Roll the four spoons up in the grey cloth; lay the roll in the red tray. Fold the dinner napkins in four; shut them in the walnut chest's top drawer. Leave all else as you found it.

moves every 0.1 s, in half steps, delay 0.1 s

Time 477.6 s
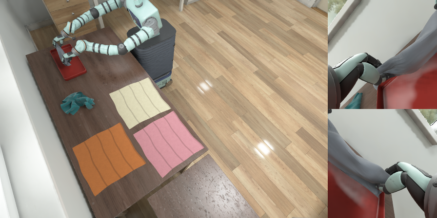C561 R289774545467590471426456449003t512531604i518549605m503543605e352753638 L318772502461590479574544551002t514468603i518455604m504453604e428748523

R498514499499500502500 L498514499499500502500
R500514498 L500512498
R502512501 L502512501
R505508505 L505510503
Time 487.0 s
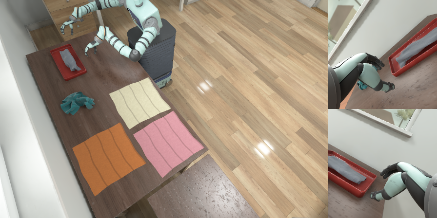C561 R303767585487581443428453450053t513507605i518572605m503572605e350763688 L367760519474595480567532567052t513493604i518429605m503428605e454745504

R569474523516508507500 L546488504497486503500
R567476522516508507500 L546488506497486503500
R567476522516508507500 L546488504497486503500
R567474522518508506500 L544488504497488503500
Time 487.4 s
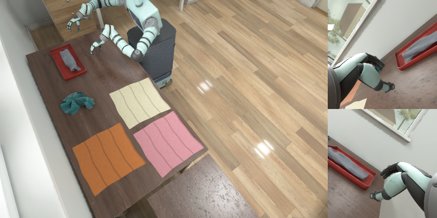C561 R317762590478586453427454449053t513507605i518572605m503572605e350761692 L376758520473593475558537572052t513493604i518429605m503428605e458744502

R569474521518508506500e488470491 L544488504495486503500
R566476520515508505500 L544488504495486503500e511476493
R560478519515508505500 L542488505497488503500e511472495
R549480515513506505500 L534490505498490500500e508480498
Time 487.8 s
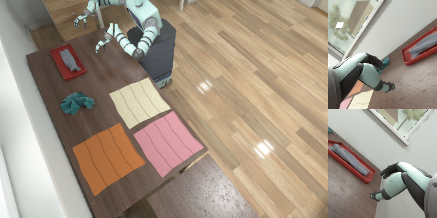C561 R331758595471589465426456449053t513507605i518572605m503572605e348755692 L386756520473591469550541576052t513493604i518429605m503428605e462740501

R536484512511504504500 L523492503498492500500
R522490507 L515494503
hold
hold
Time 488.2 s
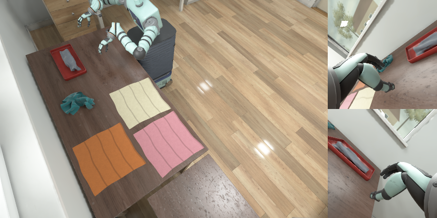C561 R338755597468590471426457448053t513507605i518572605m503572605e347751689 L390755521474590466546542578052t513493604i518429605m503428605e463736500

hold
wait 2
R504496501 L503496503
hold
hold
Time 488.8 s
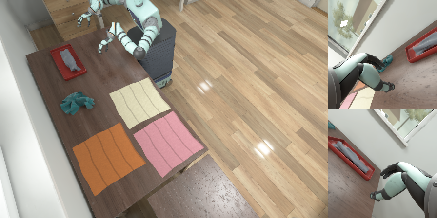C561 R338755597469591471426458448053t513507605i518572605m503572605e347751689 L390755521474591466546542578052t513493604i518429605m503428605e463735500

hold
B498502500
B491506500
L505496503 B481512500
B472519501
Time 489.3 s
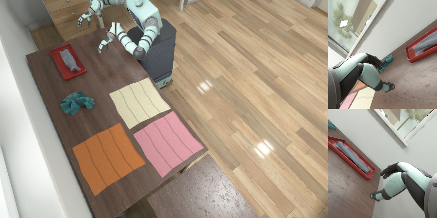C561 R339756597469591471425458448053t513507605i518572605m503572605e349751689 L391756521475591467546542578052t513493604i518429605m503428605e465735500

B463525501
B456530501
B452533501
B449535502
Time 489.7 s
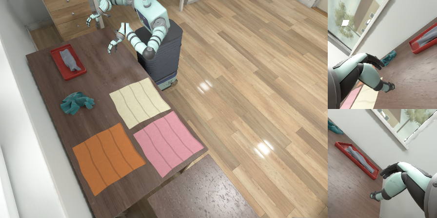C561 R359755597469590471426458448053t513507605i518572605m503572605e367751688 L411755521474591466546542578052t513493604i518429605m503428605e485735500

B448536502
B449535501
B451533501
B456530501
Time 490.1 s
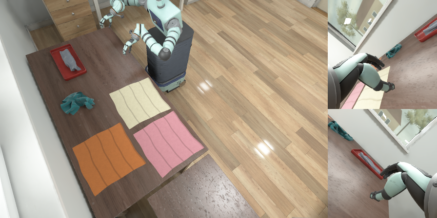C561 R387755596469590471426458448053t513507605i518572605m503572605e395751688 L439755520474591466546542578052t513493604i518429605m503428605e512735500

B462526501
B470521501
B480514501
R496500501 B489507500
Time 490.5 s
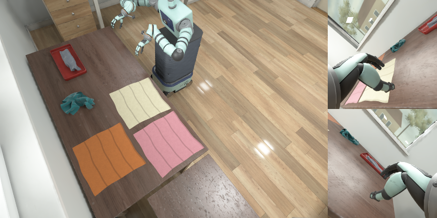C561 R408755595469590471426458448053t513507605i518572605m503572605e415751687 L461755520474591466545542579052t513493604i518429605m503428605e534736500

B497503500
B500504500
B499509500
B498514500
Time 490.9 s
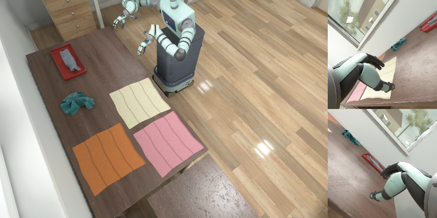C561 R410756595469591471426458448053t513507605i518572605m503572605e419751686 L463755520475591466545542579052t513493604i518429605m503428605e537736499

B498519500
B497524499
B497528499
B497532500
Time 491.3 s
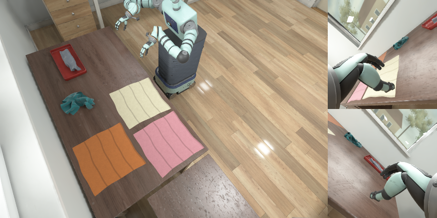C561 R417755589469590471426458448053t513507605i518572605m503572605e424751680 L470755514474591466545542578052t513493604i518429605m503428605e543735493

B496536500
B495541499
B495545499
B494549500
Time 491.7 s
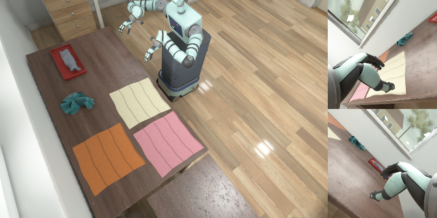C561 R426756577469591471426458448053t513507605i518572605m503572605e435751668 L479755502475591466546542578052t513493604i518429605m503428605e553735481

B494552500
B493555499
B493558499
B493561499
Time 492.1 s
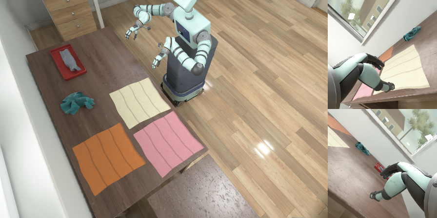C561 R442755560469591471426458448053t513507605i518572605m503572605e450751651 L495755484474591466546542578052t513493604i518429605m503428605e568735464

B493564499
B492566499
B492568500
B492569500
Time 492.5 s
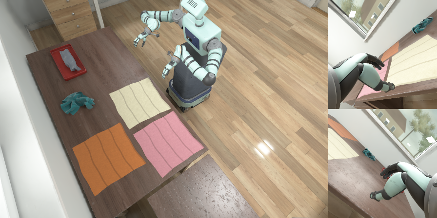C561 R460755539469591471426458448053t513507605i518572605m503572605e469751630 L513755463474591466546542578052t513493604i518429605m503428605e586735442

B492571499
B491572499
B491573499
B491573499
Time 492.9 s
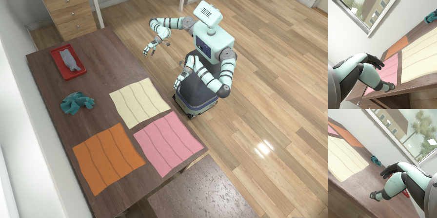C561 R481755515469591471426458448053t513507605i518572605m503572605e490751607 L533755439474591466546542578052t513493604i518429605m503428605e607735419

B492573499
B492572499
B492571499
B491571499
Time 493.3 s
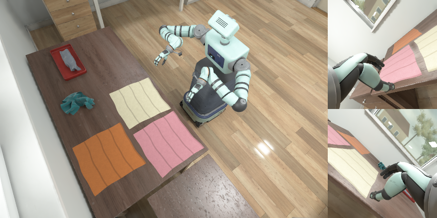C561 R502755491468591472425458448053t513507605i518572605m503572605e511751582 L555755415474591467546542578052t513493604i518429605m503428605e627735394

B491571499
B492569500
B492567500
B493564499
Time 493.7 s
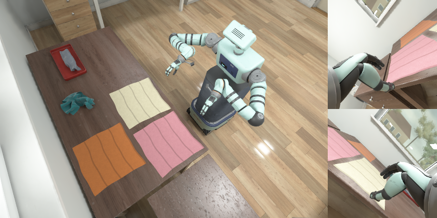C561 R523755467468590471425458449053t513507605i518572605m503572605e532751559 L575755391474591467546542578052t513493604i518429605m503428605e648735370

B493561499
B493559499
B493556499
B494554499
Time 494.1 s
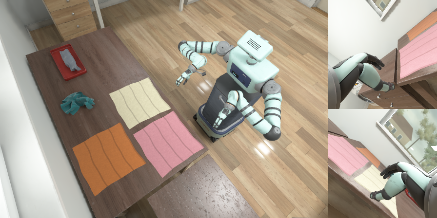C561 R541755446468591472425458449053t513507605i518572605m503572605e550751538 L592755370474591467547542578052t513493604i518429605m503428605e665735349

B494550500
B495546500
B495542499
B495538499
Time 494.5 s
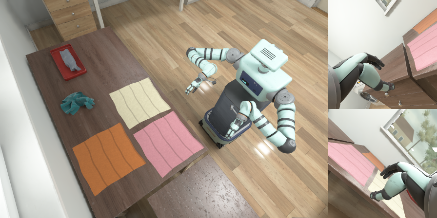C561 R555755429468591472425458449053t513507605i518572605m503572605e565751521 L607755353474591467547542578052t513493604i518429605m503428605e680735332

B496534500
B497530500
B497525499
B498520499
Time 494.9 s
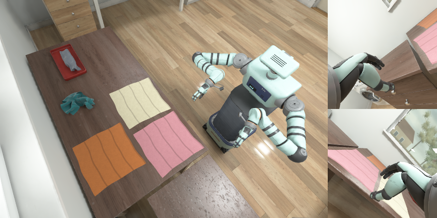C561 R565755417468590472425458449053t513507605i518572605m503572605e575751509 L617755341474591467547542578052t513493604i518429605m503428605e690735320

B498516500
B498511500
B499506500
hold
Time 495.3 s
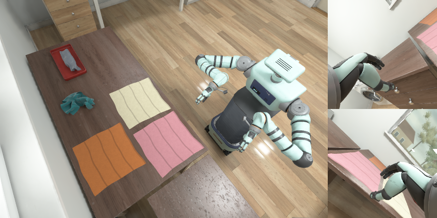C561 R570755412468591472425458449053t513507605i518572605m503572605e580751504 L622755335474591467547542578052t513493604i518429605m503428605e694735314

hold
L502502501496502501500t500501500i500498500m500499500
L509508496494506501500t500504500i500496500m500496500
L516518488490512500500
